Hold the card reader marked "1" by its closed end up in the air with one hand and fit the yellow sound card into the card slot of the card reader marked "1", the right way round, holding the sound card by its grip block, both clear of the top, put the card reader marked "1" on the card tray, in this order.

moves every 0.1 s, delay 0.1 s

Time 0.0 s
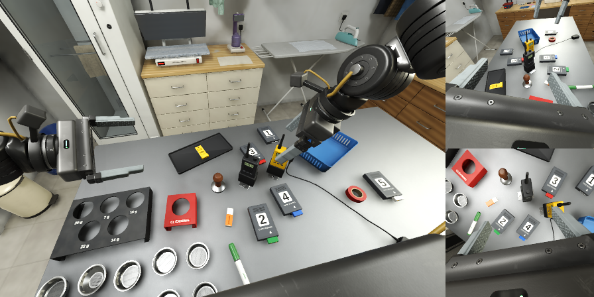C547 R538579332466592521544495590110e612485295 L450568322585530543531535412110e348580262 E488547

hold
L501501502500499500500
L502503504499497500494
L504506508497495499500
L506509513496492499494
L508513519495488499500
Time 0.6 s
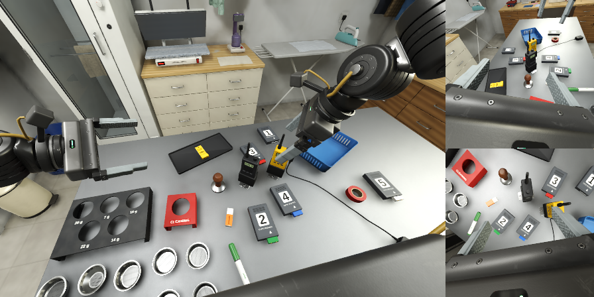C547 R538579332466592521544495590110e612485295 L452571325583531547538532413098e350581265 E488547

L509516523494485499493
L511518526493484499500
L511520528493483499493
L511521529492482499500
L511520528492481498494
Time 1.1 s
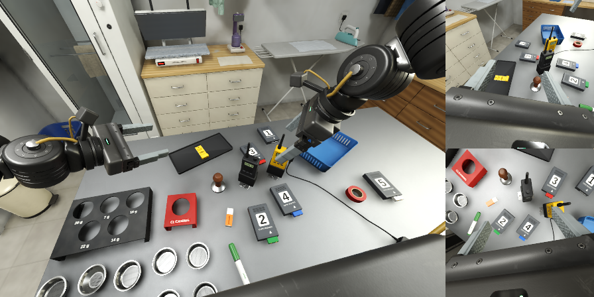C547 R538579332467592521544495590110e612485295 L457580339568537564561521424084e359585279 E488547

L511520528493481498500
L511521528493481499493
L511521528492481499500
L511521527492482499493e529481536
L511521526492482499500e526469535
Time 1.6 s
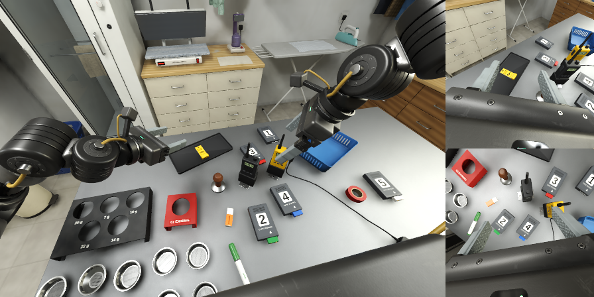C547 R538579332467592521544495590110e612485295 L463591352546544577583510445064e374584296 E488547

L510521525492481499500e529460537
L510521522492481498500e535458536
L509522520492482498500e538460533
L508521517492482499500e544462532
L508521514491482499497e548459529
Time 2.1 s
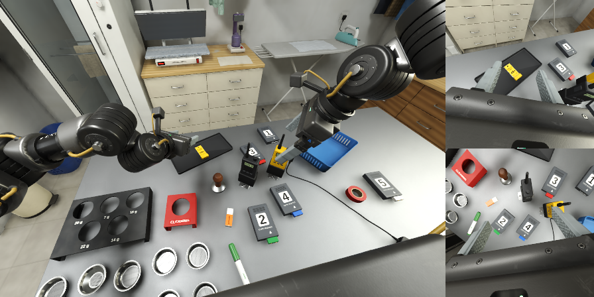C547 R538579332467592521544495590110e612485295 L468601363522554581596502473064e391565312 E488547

L509521512491482499500e552454524
L508521511492482499500e552456519
L507521510492481499500e554464515
L507521509492481498500e550477510
L508520509492481498500e548487507
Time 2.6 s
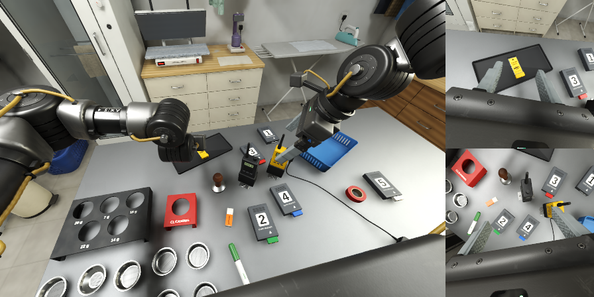C547 R538579332467592521544495590110e612485295 L472613369498565576600498505061e417547321 E488547

L508521509491482499500e544493504
L509521509491482499500e545494502
L509521509492482498500e544498501
L509521508493483498500e540502499
L507523508493485499500e538507498
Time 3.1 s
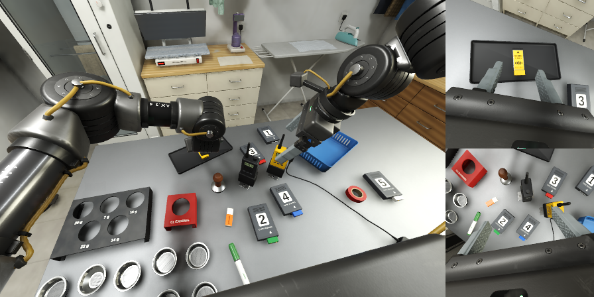C547 R538579332466592522544495590110e612485295 L476623374478575562593498536061e439545322 E488547

L505526508494487499500e535509497
L503528508496490499500e527515497
L501528507497493499500e519518498
L499527505498496499500
L499520504
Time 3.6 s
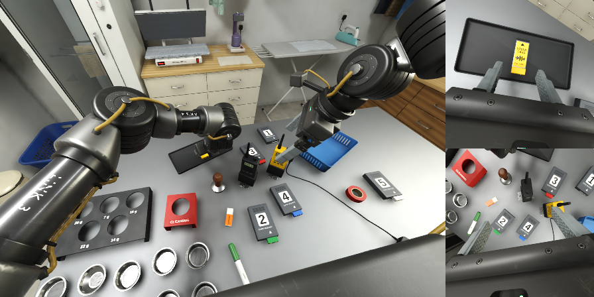C547 R538579332466592521544495590110e612485295 L478637378469580552586500551061e451553320 E488547

L498515503
L499508502e498511500
L500504500
hold
hold
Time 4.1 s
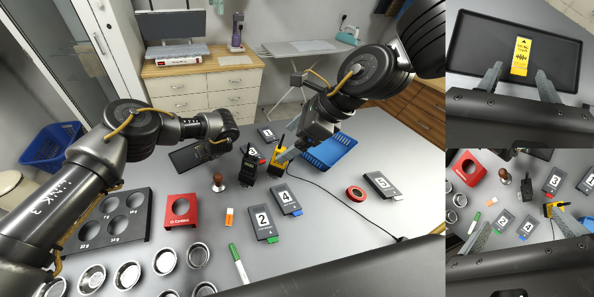C547 R538579332466592521544495590110e612485294 L477641379469580552586500551061e451557320 E488547

L499500500500500500497
L499503500500500500497
L500507500
L501511500500500500495
L501513500500499500492
L501512500
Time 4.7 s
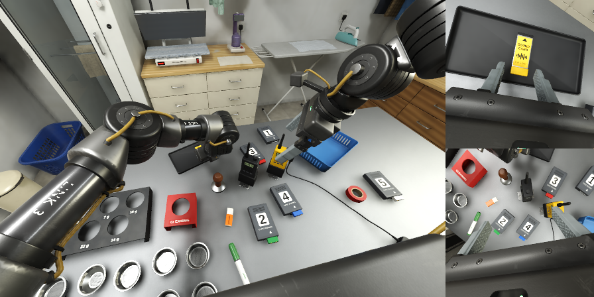C547 R538579332466592521544495590110e612485295 L477644379469580551586500551050e452560319 E488547

L501510500
L500505500
hold
hold
L500500500500500500460
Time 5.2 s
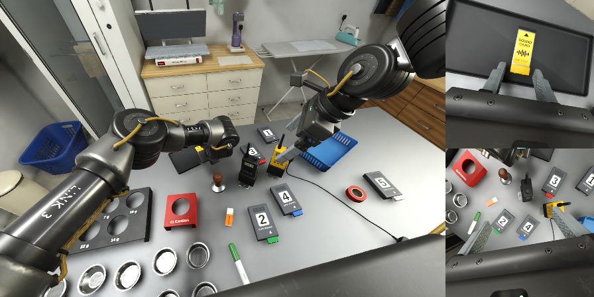C547 R538579332466592521544495590110e612485295 L478648379469580551585500552050e453562319 E488547

L500500500500500500460
L500500500500500500460
L500499500500500500460
hold
hold
hold
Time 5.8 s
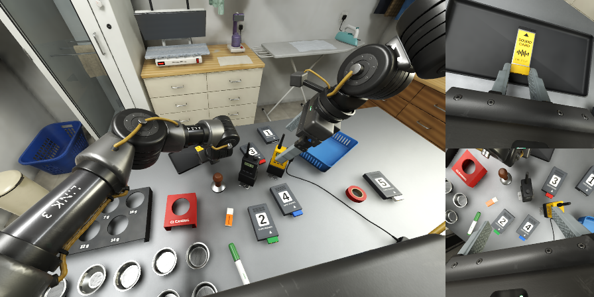C547 R538579332466592521544495590110e612485294 L478648379469580551585500552033e453562319 E488547

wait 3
L499496500
L499490499
L499483499500501500500
L500477499500502501500
L498473498500503502500
L497471497500506503500
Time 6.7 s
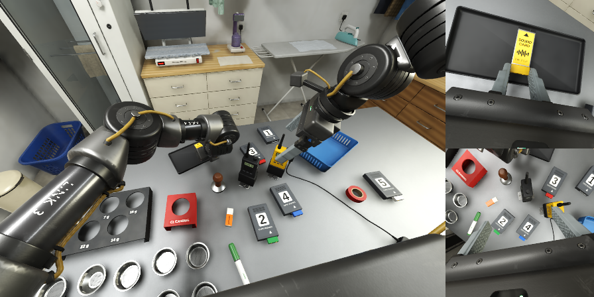C547 R538579332466592521544495590110e612485294 L478640379469580552586501550033e451555320 E488547

L495474496499509504500
L494478494499512505500
L493483492499514506500e487475501
L492486491499516508500e489471499
L491488490498518508500e488472499
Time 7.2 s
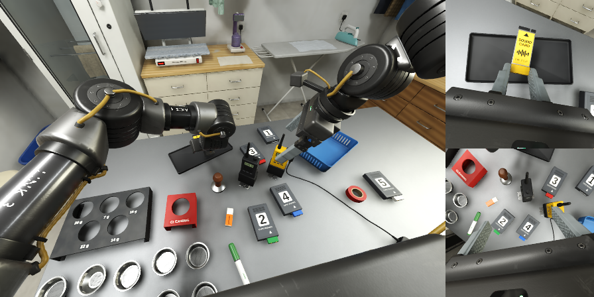C547 R538579332466592521544495590110e612485294 L475629376473578557594509532033e444543321 E488547

L491488490498518508500e483478499
L491488491498517508500
L491488491499517508500
L492489491499517507500
L493489490499518507500
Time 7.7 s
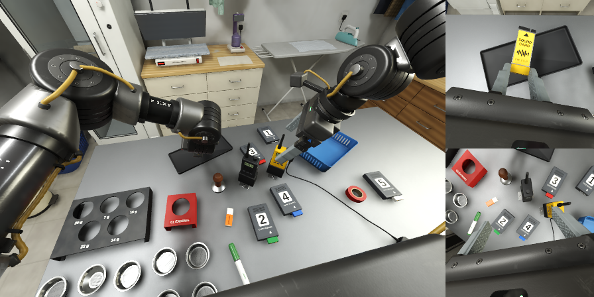C547 R538579332466592521544495590110e612485295 L470623371481576563597523502033e435533320 E488547

L492488490498518508500
L492488490498518508500
L492488490499517508500e477489496
L492489490499517508500
L491489491499517508500
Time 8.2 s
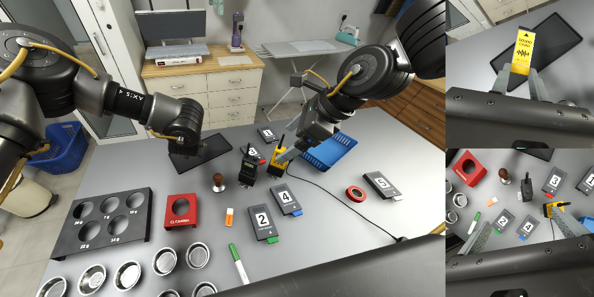C547 R538579332466592521544495590110e612485295 L466617366490575565589536472033e424526318 E488547

L491488490498518508500
L492489489498518507500
L492488490499517507500
L492489490499517507500
L493490490499516507500
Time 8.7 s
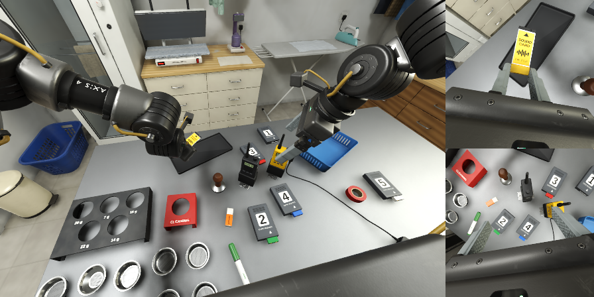C547 R538579332466592521544495590110e612485295 L462611361500576565570546446033e412520315 E488547

L494491492499514506500
L495493493499511505500
L496494495499508504500
L498496497499506503500
L499498498
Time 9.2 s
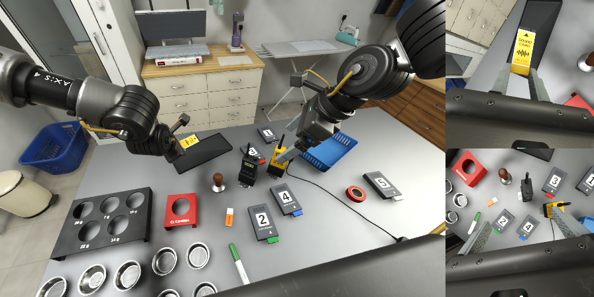C547 R538579332466592521544495590110e612485295 L460607358506577563553551432033e405517311 E488547

hold
hold
hold
B499500503
B498500510
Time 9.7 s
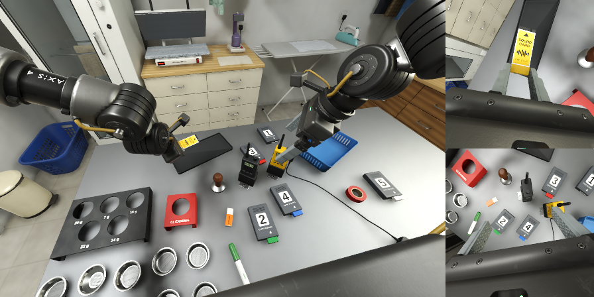C547 R538579332466592521544495590110e612485294 L459607357507578563551551431033e404517311 E488547

B496500521
B493500533
R498499499 L498500499 B490500543
R498499499 B488499552
L498499499 B487499560
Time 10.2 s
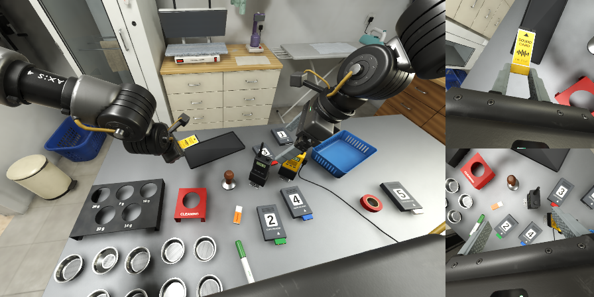C547 R538579332466592521544495590110e612485294 L459607357507578563552551431033e404517311 E488547

B486499566
R499500500 L499500500 B484499572
B483499576
B483499578
B482499579
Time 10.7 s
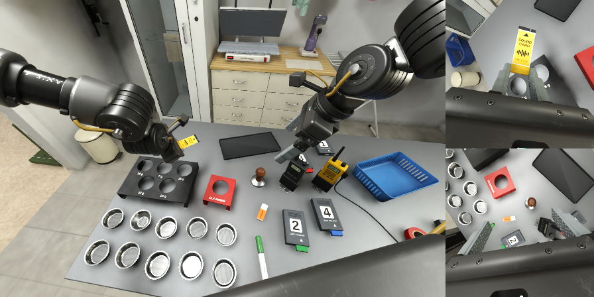C547 R537579332466592521544495590110e612485295 L459607357507578563552551431033e404517311 E488547

B483499577
B484499575
B484499571
B486499563
B487499557
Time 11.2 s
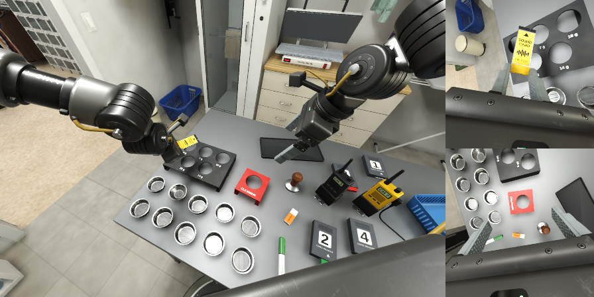C547 R537579332467592521544495590110e612485295 L459607357507578563552551431033e404517311 E488547

B489499548
R501500500 L501500500 B491499538
L502500500 B494500528
R502500500 B497500517
L502500501
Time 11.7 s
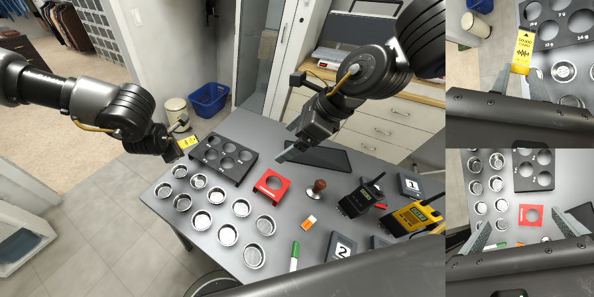C547 R538579332467592522544495590110e612485295 L459607357507577563552551431033e404517312 E488547

hold
hold
hold
hold
E497499
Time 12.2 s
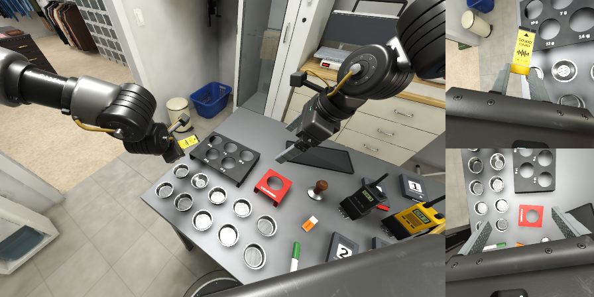C547 R538579332466592521544495590110e612485295 L459607357507578563552551431033e404517311 E488547

E479492
E448480
E416468
E396460
E396460
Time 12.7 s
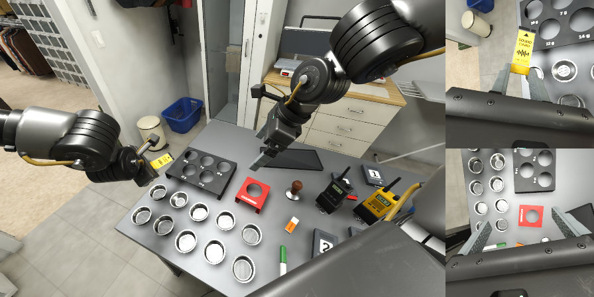C540 R508581338462592511516495599110e590487324 L425609340488578562569551449033e386519280 E471541

E417468
E450481
hold
hold
hold
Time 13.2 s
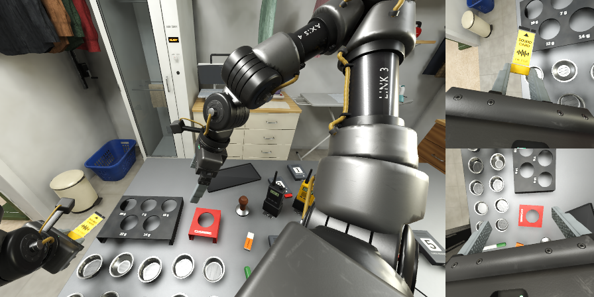C534 R477583336460592499487495599110e560489346 L398611314471578556581551471033e377521245 E454535

hold
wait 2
R504501503500502500500
R509504508500504500500e508501498
R517507514499506499500e508487483
R524509520499509499500e505476470
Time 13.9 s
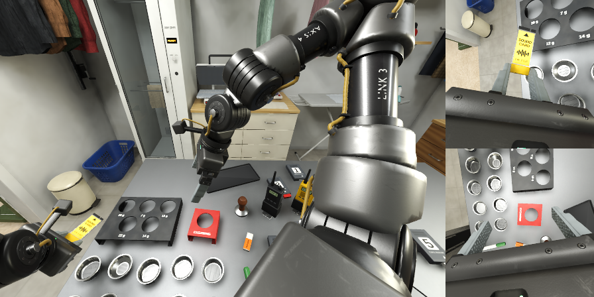C534 R480584338461592500491496600110e562487344 L398611313471578556581551471033e377521245 E454535

R531510527499513500500e517489480
R537512532499515500497e537516503
R543515537499517499500e547531512
R546518540499518498500e545532508
R546518540498518498500e540528502
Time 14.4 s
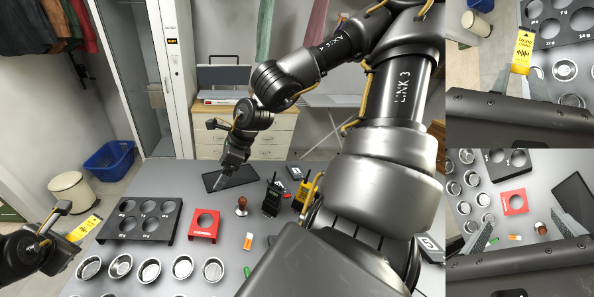C534 R499591355463592509518498598107e578494342 L397611313471578556581551471033e377521244 E454535

R544516538499518498500e536525498
R543515537499518498500e532522496
R544516537499518498500e528521495
R545517539499518498500e523517495
R547518540499518498497e519515495
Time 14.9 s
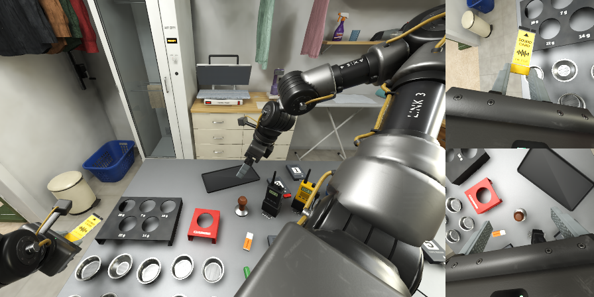C534 R522599374468593516547501588107e595505340 L398611313471578556581551472033e377521245 E454535

R546517539499518498500e514513497
R545516538499518498500e512512498
R545516537499519498500e509511500
R546516537499519498500e507510501
R546516538499518499500e505511503
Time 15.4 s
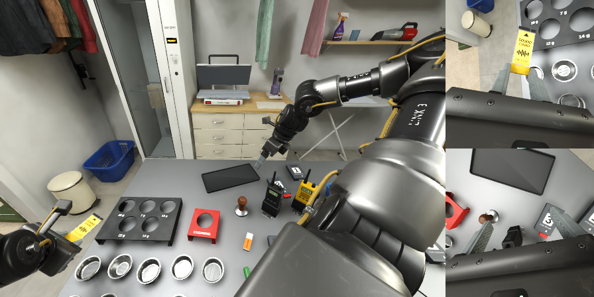C534 R545608393477595522572502569104e601512339 L398611313471578556581551472033e377521245 E454535

R546517538499518499500
R546516538499519498500
R546516537499519498500
R546516537499518498500
R546517537499518498500
